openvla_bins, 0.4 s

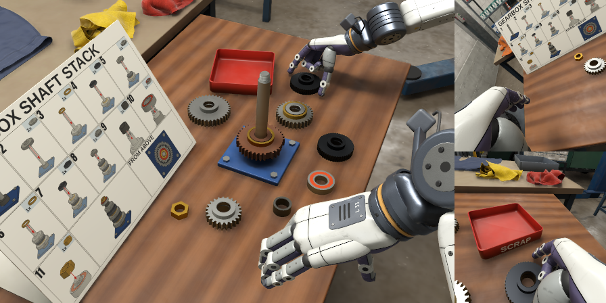R 190 -173 1177, -41 82 39, -57 -57 59, 66, tips 15 -8 124, 15 102 124, 6 43 74, -10 40 66, -22 39 59. L 111 139 592, 0 73 69, 99 11 -11, 96, tips 15 12 123, 21 -106 124, 4 -106 125, -13 -107 122, -28 -104 102. Base. Camera 1435, 0 -73 -69

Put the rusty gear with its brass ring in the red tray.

110 137 88 128 121 122 192 128 128 128 128 128 128 128 128 128 128 128 128 128 128 128 128 128 128 128 128 128 255 128 128 128 128 128 128 128 128 128 128 128 128 128 128 128 128 128 128
